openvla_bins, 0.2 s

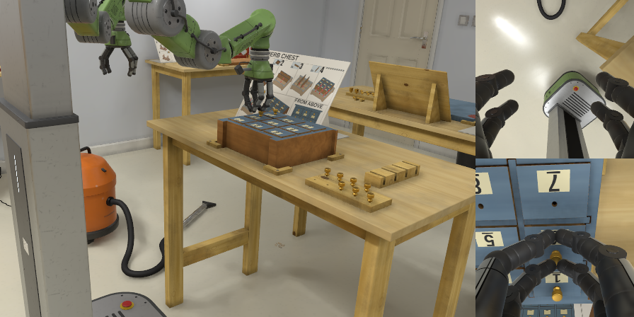R 62 -164 1447, -4 95 32, -61 -28 74, 0, tips 18 -6 147, 18 8 147, -18 10 146, -18 -6 147. L -451 -332 1722, -4 95 32, 98 10 -18, 83, tips 18 49 146, 18 -50 146, -18 -49 147, -18 50 147. Base. Camera 435, 4 -95 -32

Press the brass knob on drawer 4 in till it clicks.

128 134 129 128 128 128 0 128 129 128 128 127 128 128 125 128 128 128 128 128 128 128 128 128 128 169 128 128 128 128 128 128 128 128 128 128 128 128 128 128 128
